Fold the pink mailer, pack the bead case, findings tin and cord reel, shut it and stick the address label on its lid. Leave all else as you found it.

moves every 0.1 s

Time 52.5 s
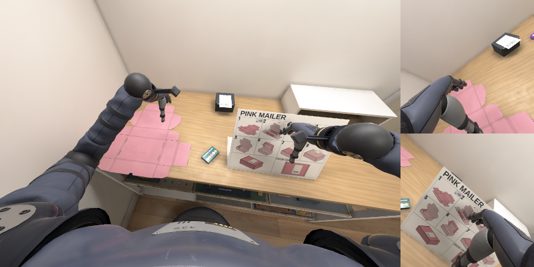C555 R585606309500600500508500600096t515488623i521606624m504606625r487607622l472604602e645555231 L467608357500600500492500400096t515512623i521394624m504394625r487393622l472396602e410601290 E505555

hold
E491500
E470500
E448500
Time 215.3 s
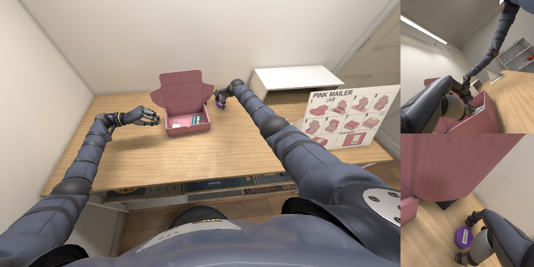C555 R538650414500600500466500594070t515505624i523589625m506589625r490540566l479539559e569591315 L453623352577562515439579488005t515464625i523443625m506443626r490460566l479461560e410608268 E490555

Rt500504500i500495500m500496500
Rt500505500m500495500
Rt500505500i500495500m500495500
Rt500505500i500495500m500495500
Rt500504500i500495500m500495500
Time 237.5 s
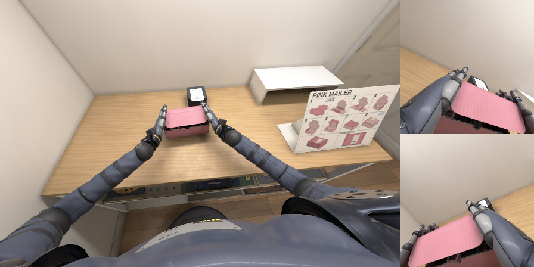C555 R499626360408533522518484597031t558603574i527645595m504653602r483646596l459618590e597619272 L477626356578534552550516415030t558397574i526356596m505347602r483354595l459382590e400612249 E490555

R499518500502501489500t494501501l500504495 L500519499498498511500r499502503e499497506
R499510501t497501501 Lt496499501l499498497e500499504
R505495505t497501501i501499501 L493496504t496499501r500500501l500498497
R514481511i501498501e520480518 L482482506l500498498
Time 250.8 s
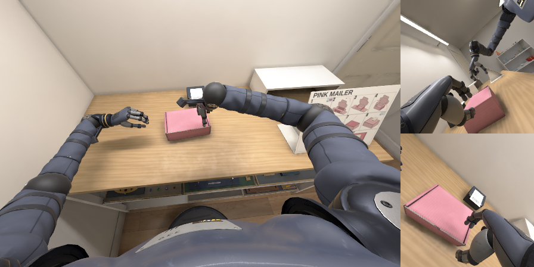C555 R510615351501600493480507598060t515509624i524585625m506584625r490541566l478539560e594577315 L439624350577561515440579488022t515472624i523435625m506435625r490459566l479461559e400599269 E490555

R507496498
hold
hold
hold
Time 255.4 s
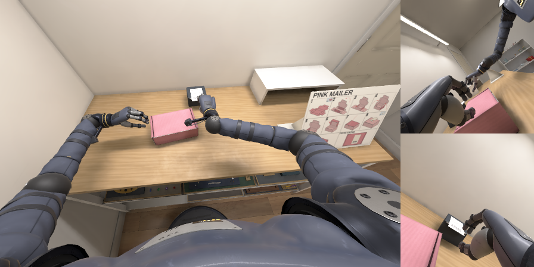C555 R507623381486576563491435576026t515526624i524568625m506567626r490541566l479539560e592597305 L439624350577561515440579488022t515472624i523435625m506435625r490459566l479461559e400599269 E490555

R497507515517501499500e487511498
R496516525513501499500e481508503
R495523532507500499500e476506505
R497517522
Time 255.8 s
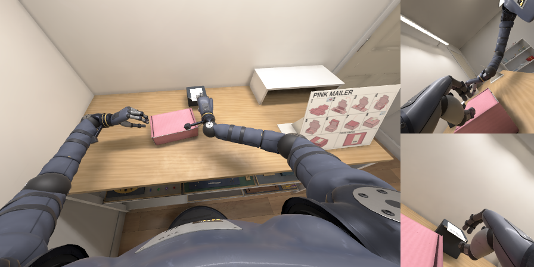C555 R505628390488561578491421560026t515526624i524568625m506567626r490541566l479539560e584601305 L439623350577562515440579488022t515472624i523435625m506435625r490459566l479461559e400599269 E490555

R499505508501500500500
hold
hold
hold
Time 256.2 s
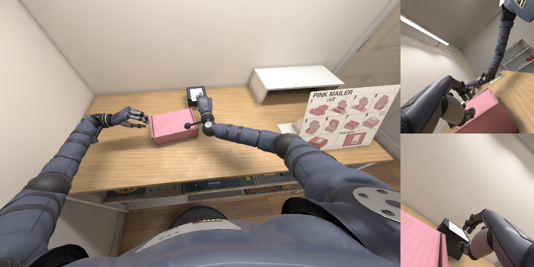C555 R505630394488560579491420559026t515526624i524568625m506567626r490541566l479539560e582601305 L439624350577562515440579488022t515472624i523435625m506435625r490459566l479461559e400599269 E490555

R500501500
hold
hold
R500500500
hold
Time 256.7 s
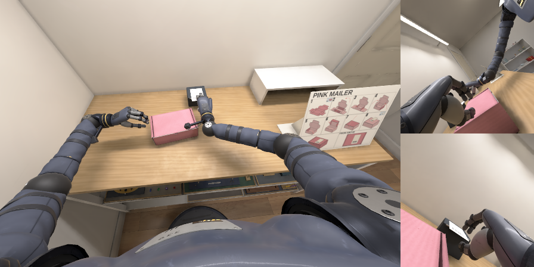C555 R505631394488560579491420559026t515526624i524568625m506567626r490541566l479539560e582601305 L439624350577561515440579488022t515472624i523435625m506435625r490459566l479461559e400599269 E490555

hold
hold
R498504510
R497507521
R496507526
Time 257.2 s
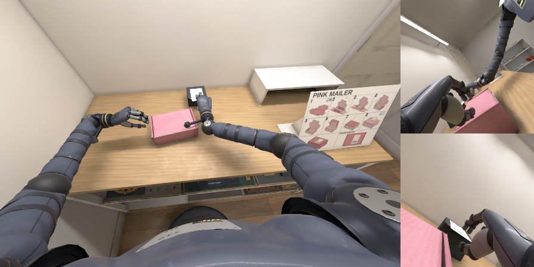C555 R504633399488560579491420559026t515526624i524568625m506567626r490541566l479539560e579601306 L439624350577562515440579488022t515472624i523435625m506435625r490459566l479461559e400599269 E490555

R496504525
R497501515
hold
hold
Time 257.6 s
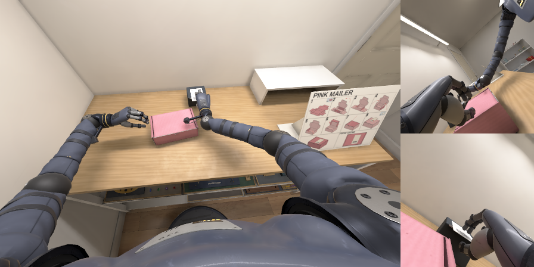C555 R503634405488560579490420559026t515526624i524568625m506567626r490541566l479539560e574601308 L439624350577561515440579488022t515472624i523435625m506435625r490459566l479461559e400599268 E490555

R501500500
hold
Rt500504500i500496500m500495500
Rt500505500i500495500
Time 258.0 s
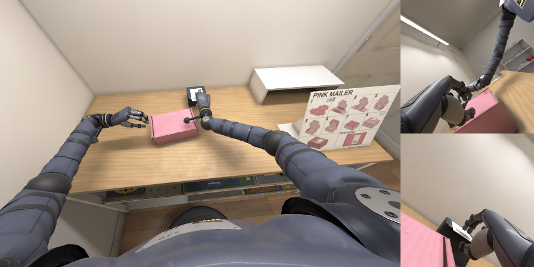C555 R503634406488560579491420559025t515527624i524567625m506566626r490541566l479539560e574601308 L439624350577561515440579488022t515472624i523435625m506435625r490459566l479461559e400599269 E490555

Rt500505500m500494500
Rt500505500i500495500m500494500
Rt500504500i500495500m500494500
Rt500504500i500495500m500494500
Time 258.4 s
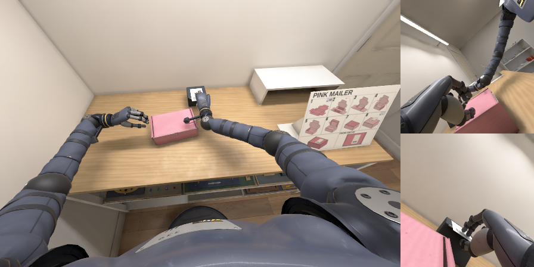C555 R503634406488560579491420559011t515533624i524561625m506558626r490541566l479539560e574601308 L439624350577561515440579488022t515472624i523435625m506435625r490459566l479461559e400599269 E490555

Rt500504500i500495500m500494500
Rt500505500i500495500m500499499
Rt500505500i500495500
Rt500506500i500494500
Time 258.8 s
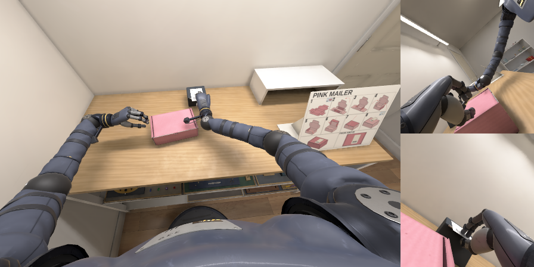C555 R503634405488560579491420559005t515536625i524556626m507557626r490541566l479539560e574601308 L439624350577561515440579488022t515472624i523435625m506435625r490459566l479461559e400599269 E490555

Rt500505498i499497499m500496499
Rt501513495i498494497m499493498r500500498l500500498
Rt502521491i497490495m499490496r500500497
Rl501500497
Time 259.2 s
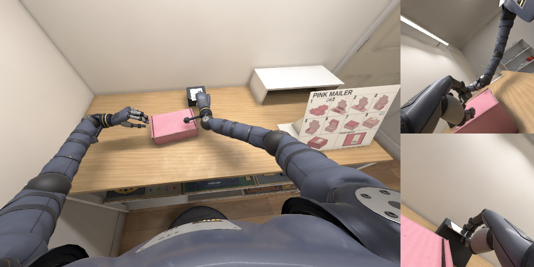C555 R503633406488559579491420559000t515540624i524554625m506555625r490541564l479539558e574601308 L439624350577561515440579488022t515472624i523435625m506435625r490459566l479461559e400599269 E490555

Rt502515494r500500497
Rt502515494m499489495r500500497l501501498
Rt502516494i498490496l500500498
Rr500500497l500500498
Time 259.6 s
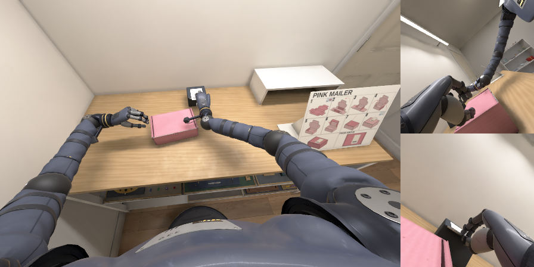C555 R503633406487559580491419558000t515541623i524554625m506555625r490540561l479540556e574601308 L439624350577561515440579488022t515472624i523435625m506435625r490459566l479461559e400599269 E490555

Rl500500498
R501503500
R501498499i497489495r500501497l500501498
R501491496e508495502
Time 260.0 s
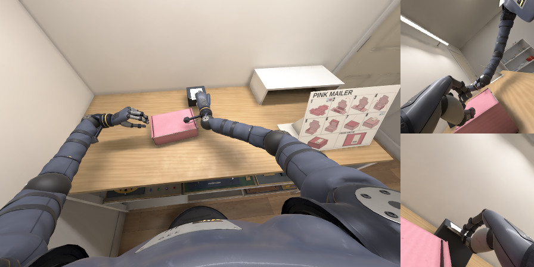C555 R503632406487559580491419559000t515542623i524554625m505555625r491540559l479540554e575601308 L439624350577561515440579488022t515472624i523435625m506435625r490459566l479461559e400599269 E490555

R502480490500500500500e513493503
R502470484502500500500t502515493r499501499l500501498e517494500
R503466484504500501500e517494500
R502467486504500501500
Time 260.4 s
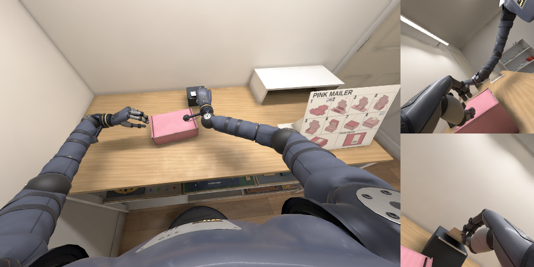C555 R503621400487557581491418556000t515542623i523552624m505552624r490542557l478541551e581598309 L439623350577561515440579488022t515472624i523435625m506435625r490459566l479461559e400599269 E490555

R502468488504500501500i498492497r500501499
R502467489504500501500
R502466488504500500500e510491502
R501468489504500500500e508491503
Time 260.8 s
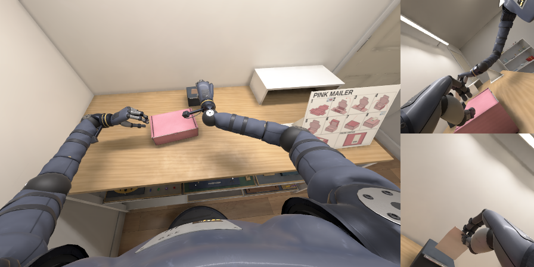C555 R504608396487553584492415552000t515542623i523553625m505552624r490542556l478542551e587595308 L439624350577561515440579488022t515472624i523435625m506435625r490459566l479461559e400599268 E490555

R501481494503500500500e505495501
R500494498e501499500 L500500500
hold
hold
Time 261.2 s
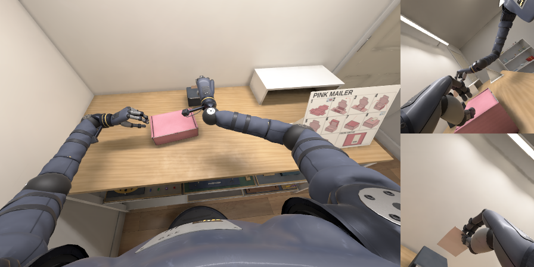C555 R505601393487550586492413550000t515542623i523553625m505552624r490543556l478542551e588593309 L439624350577561515440579488022t515472624i523435625m506435625r490459566l479461559e400599268 E490555

R495502481500498501500 L499493507498499506500t500504500i500495500m500495500
R489504462500495501500 L498487514497497511500t500509500i500491500m500491500
R487505455500494500500e508508491 L499487512496496514500
R487505456500495500500e505507493 L501494507495495516500
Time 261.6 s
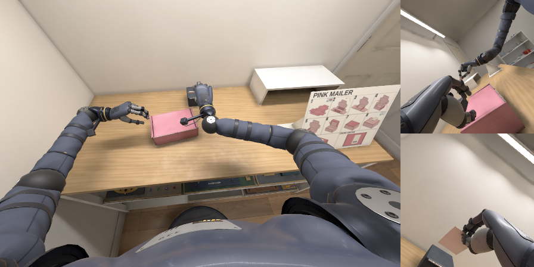C555 R501603381482550585490413549000t515542623i523553625m505552624r490543556l478542551e590596306 L438620354568572515430569483036t515479624i523428625m506428625r490459566l479461559e397595270 E490555

R483505457500495500500e500509493 L502497506495495517500
R479506460500495500500t501515494e493511494 L502497506495495517500
R469506471e479513499 L502498505494495516500
R460505482500498500500e465514503 L502498504494495516500
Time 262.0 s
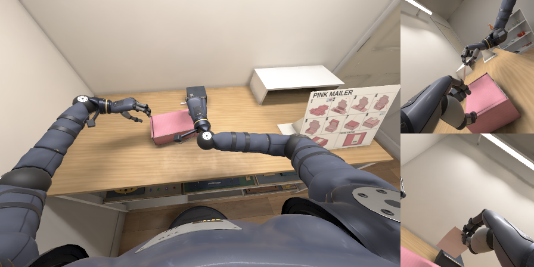C555 R491605364477550583487413548000t515542623i523553625m505552624r490543556l478542551e586601304 L438620357547588512417548472040t515481624i523426625m506426625r490459566l479461559e392589269 E490555

R454505489e458513504 L502499505495495517500
R456508492e457511502 L502500505495495517500
R467520493e466511497 L503499505495495516500
R481531493e479512492 L504499504495495516500
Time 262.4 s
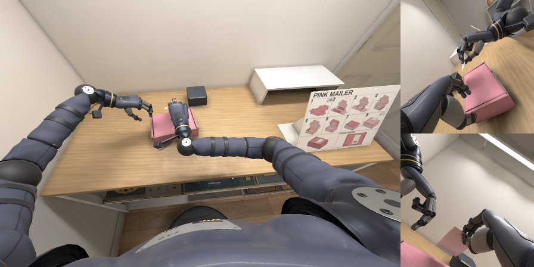C555 R474610360476550583486413548000t515542623i523553625m505552624r490543556l478542551e570606304 L438620358523597507410524463040t515481624i523426625m506426625r490459566l479461559e391582272 E490555

R493529490497500499500e492510491 L504499504494495517500
R501521487494500498500e500507493 L504499505495496516500
R504518487493500498500e504506494 L502499503497498510500
R504520489492500498500e504506494
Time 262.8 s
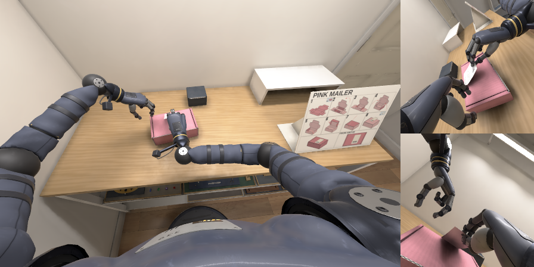C555 R472621355477556580485417554000t515542623i523553625m505552624r490543556l478542551e568610301 L438620360502600501410502457040t515481624i523426625m506426625r490459566l479461559e392577277 E490555

R502520493492500498500e502504495
R501520496493500498500
R500513498496500499500
Rt500515494
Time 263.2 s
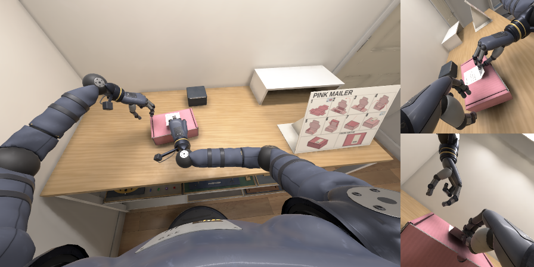C555 R473629353479564574483423561000t515542623i523553625m505552624r490543556l478542551e569612299 L438620360501600501410502457040t515481624i523426625m506426625r490459566l479461559e392577277 E490555

R500500500
hold
hold
hold
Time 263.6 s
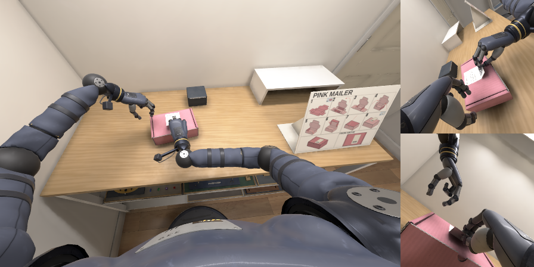C555 R473629353479564574483423561000t515542623i523553625m505552624r490543556l478542551e569612299 L438620360502600501410502457040t515481624i523426625m506426625r490459566l479461559e392577277 E490555

R501499500
R501498500
hold
hold
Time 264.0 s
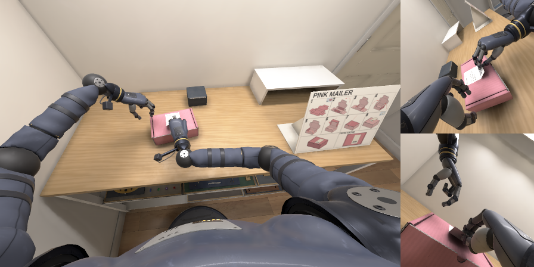C555 R473629353479564574483423561000t515542623i523553625m505552624r490543556l478542551e569612299 L438620360502600501410502457040t515481624i523426625m506426625r490459566l479461559e392577277 E490555

R500500500
hold
L509502503
L525505507
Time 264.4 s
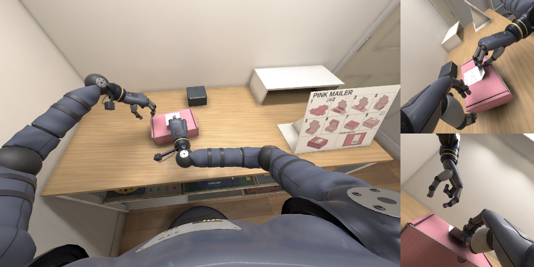C555 R473629353479564574483423561000t514542623i523553625m505552624r490543556l478542551e569612299 L440621360502600501410502457040t515481624i523426625m506426625r490459566l479461559e393577278 E490555

L537507510
L540508511
L540508511
L539508510
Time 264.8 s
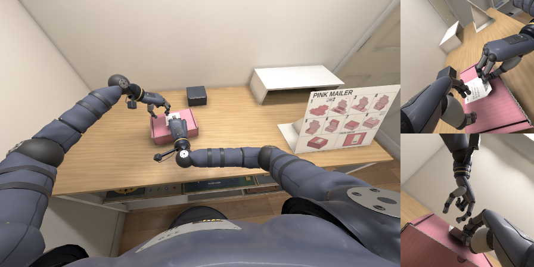C555 R473629353479564574483423561000t514542623i523553625m505552624r490543556l478542551e569612299 L458624365502600500410502457040t515481624i523426625m506426625r490459566l479461559e401579285 E490555

L535514509
L528524508
L518524505
L507513502
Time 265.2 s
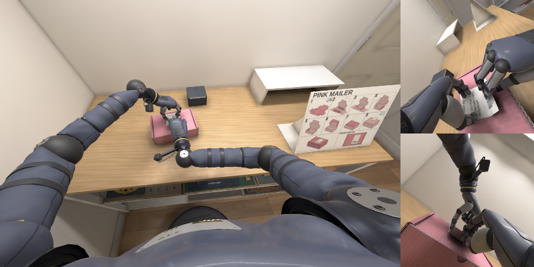C555 R473629353479564574483423562000t515542623i523552625m505552624r490543556l478542551e569612299 L468631368502600500410502457041t515482624i523426625m506426625r490459566l479461559e410582289 E490555

Rt499515494i498491496m500491495 L501506499
hold
Lt500493500i500502500m500502500r500500499
Lt501489499i500504500m500504500r500500497l501500497
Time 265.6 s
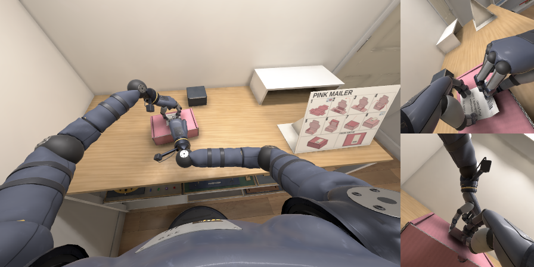C555 R473629353479564574483423561000t514541623i522552625m506552624r490543556l478542551e569612299 L469631369501600501410501457041t515483624i523427625m506427625r490459566l479461559e411582290 E490555

Lt501486498i500505499m500505499
Rt500508497i500495498m500496498 Lt501488498m500503499r500500497
Rt501500500i500501500m500500501 Lt500494499i500501500m501500500r500500497l501500497
Rt500499500i500502500m500502500 Lt499504501i500495501m500495501r500500502l500500502
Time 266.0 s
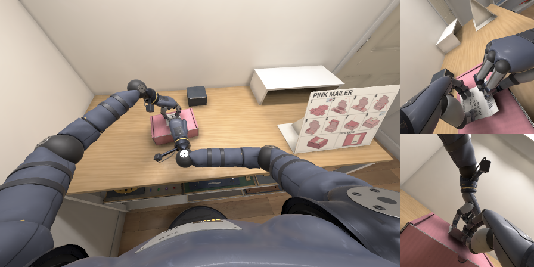C555 R473629353479564574483423561000t514541623i523552625m506552624r490543556l478542551e569612299 L468632369501600501410501457030t516476623i523431624m506431624r490460562l479461556e411582290 E490555

Rt500498500i500503500m500503500 Lt499506501r500500502l500500502
Rt500497499i500504500m500504499 Lt499506501i500495500m500495501l500501503
Rt500492500i500509501m500509501r500499502l500499501 Lt500506501i501497500m500497501r500500502l500500502
Rt500488500i500510501m500511501r500497503l500498505 Lt500506501m500497501
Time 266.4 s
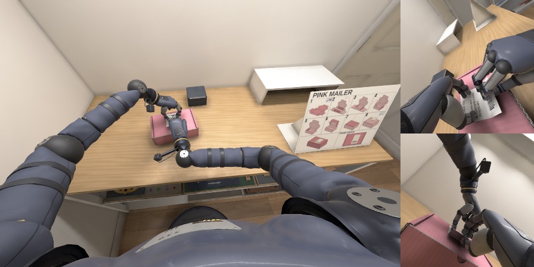C555 R473629353479564574483423561010t514534624i523559625m506559625r490542557l478541551e569612299 L469631369501600501410501457038t515479624i524425625m506426625r490460565l479461559e411582290 E490555

Rt501488501i501509501r500498506l500499504 Li500500501
Rt501490500m500505500r500499504l501498504 L498506499t500506501i500501500
Rt501493500r500500503l501499504 Lm501498501
Rr500500502l501499504 Lt500506502m501498501
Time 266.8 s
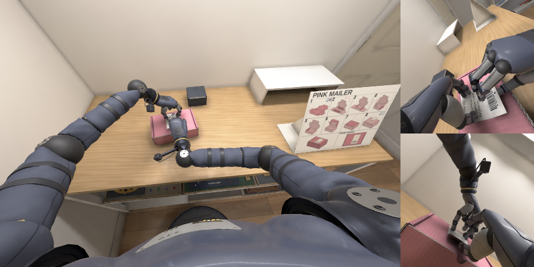C555 R473629353479564574483423561026t515525624i523566626m506566625r490540562l479539557e569612299 L469631369501600501410502457039t515480624i524426625m506426625r490460566l479461559e411582290 E490555

Rt500496500r500500502
Rt500497501r500500502 Lt499507501
Rm501501500r500500502l500500501
Rt500498501r500500502
R500499500r500500502
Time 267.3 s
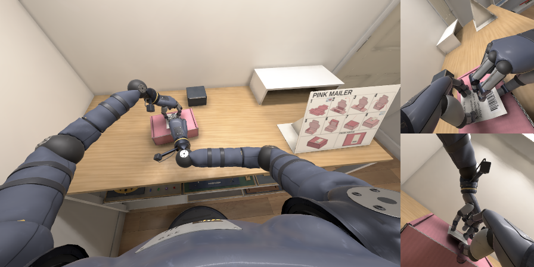C555 R473628353479564574483423561026t515525624i524566626m506566625r490540564l479539559e568612299 L469631369501600501410502457040t515480625i524426625m507424626r490460566l479461559e411582290 E490555

R499498500t500498501 Lm499500500
R499497500t499499501 Lt499507500
R499490502t500501500 Lt499508500
R498478506t500502500
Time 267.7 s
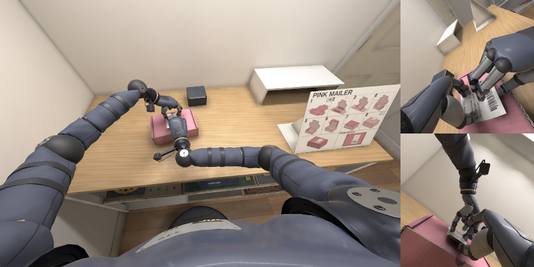C555 R473627353479564574483423561028t515523625i524566626m507567625r490540566l479539559e569611300 L469631369501600501410502457041t515481624i524426625m506425625r490460566l479461559e411582290 E490555

R498469504t500503500e500490511 Lm500501500
R500465497t499505499e501490511
R513465491500500500500t498511498e512491506 Lt496501500
R532471486499500500500t497517497e530493501 L497511498500500500500t493499501
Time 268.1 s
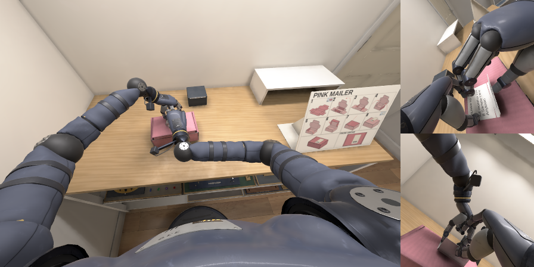C555 R473617354479564574482423562039t517513626i524566626m507567625r490540566l479539559e571608303 L469630369501600501410501456046t520486624i524426625m506426625r490460566l479461559e411581290 E490555

R547475489497501500500t496521496e543490498 L497510498t491499501
R552482495493501498500t498509498e547485498 L499497500t494499501
R550482502492501498500t500500501e547479498 L499491496t498494499i500502500m500502499
R549481506491501498500t501497501e546475498 L502492488t502497499i500499500m501500500
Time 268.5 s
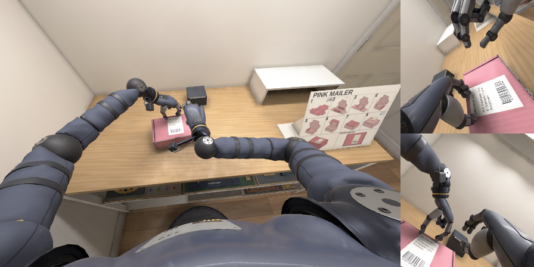C555 R492607350480569570482427566020t514531623i524566626m507567625r490540566l479539559e589601302 L469630368501600500410501456043t512484625i524426625m506426625r490460566l479461559e409581289 E490555

R549480507490502498500t501497501e545472497 L504497481t502498499i500499500
R550480506489502497500e544469494 L506499479
R550480507489501498500e544465490 L504504484m500499500
R549481508489501498500e543463486 L502513492
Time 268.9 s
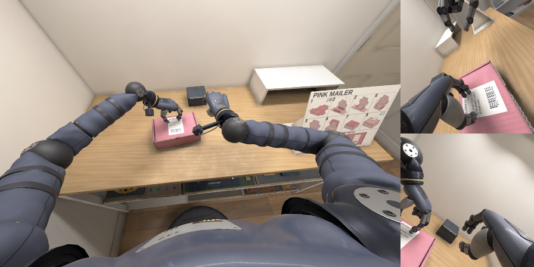C555 R516598353484580557481440578024t515528624i524566626m507567625r490540566l479539559e609588299 L471629360501600501410502456040t514481624i524426625m507426625r490460566l479461559e405582286 E490555

R549481508489502498500e540462483 L501515497
R548480508490502498500e538460479
R548481508490501498500 L500501499
R549481509489501498500 L500493500t501497500i500501500m500501500
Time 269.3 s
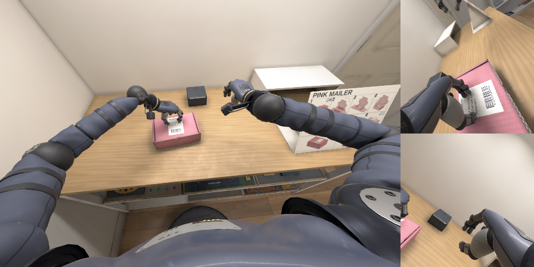C555 R537590356487588545481453586024t515528624i524566626m507567625r490540566l479539559e626571290 L471632360501600501410501456041t514481624i524426625m507426625r490460566l479461559e405584285 E490555

R549482509489501498500 L501489496t502493500i499503500m500503500r500500498l500500498
R549481507489501498500 L503491490t501500500i500500501m499500500r500500501l501500500
R549480507489502498500 L504498485i500499500m500499500r500500501
R548480507489502498500 L504502484r500500501l500500501
